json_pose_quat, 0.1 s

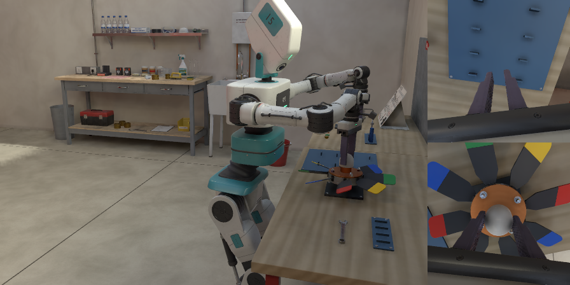R 420 -6 132, -1 0 -100, -29 -96 0, 55. L 410 400 187, 1 0 -100, -39 92 0, 22. Base. Camera 615 -1723 651, -40 88 -26, 91 42 -1
{"right": {"position": [0.420, -0.006, 0.132], "rotation": [0.001, 0.989, -0.145, -0.003], "gripper": 0.055}, "left": {"position": [0.410, 0.400, 0.187], "rotation": [0.004, -0.200, 0.980, -0.002], "gripper": 0.022}, "base": [0.000, 0.000, 0.000]}

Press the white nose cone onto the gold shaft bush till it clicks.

{"right": {"position": [0.420, -0.006, 0.119], "gripper": 0.045}}
